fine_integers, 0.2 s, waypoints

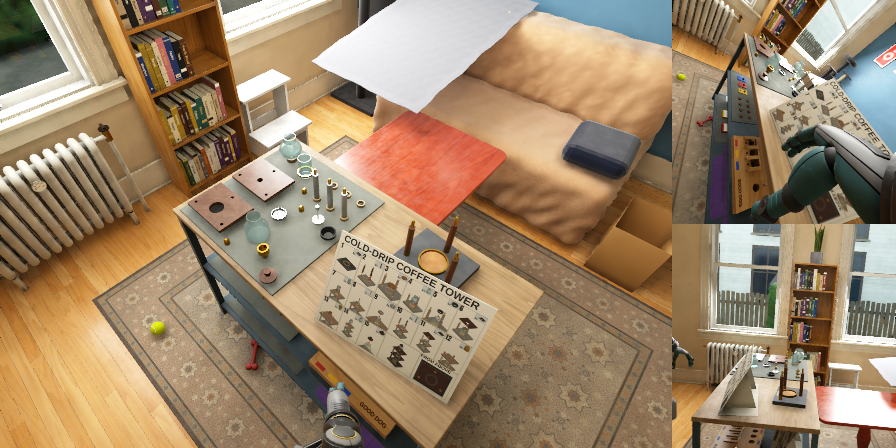R 323 276 182, 0 0 -100, 100 -4 0, 70, tips 13 -2 105, 18 81 105, 4 81 105. Base. Camera 85 268 1063, 66 0 -75, -1 -100 -1
32330,27562,18188,-22604,-21795,-75,6978,1296,-155,10463,1775,8083,10504,358,8083,10521,0,0,0

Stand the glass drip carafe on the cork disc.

32415,27664,18159,-22605,-21791,-74,6961,1305,-257,10429,1788,8007,10563,354,8077,10526,-495,4052,-1228
